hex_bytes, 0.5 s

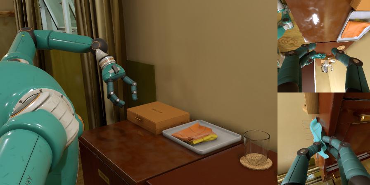R 161 501 541, 62 30 72, -20 95 -23, 0, tips 0 -5 146, 12 5 147, -12 4 147. L -66 327 1129, 42 81 -41, 84 -17 52, 40, tips 0 29 146, 12 -28 147, -12 -28 147. Base. Camera 520, -2 26 97, 100 7 0

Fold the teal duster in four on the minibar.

7F28137EA800800800FFF800800800800800800800800800800800800800800800ADF800800800800800800800800800800800800
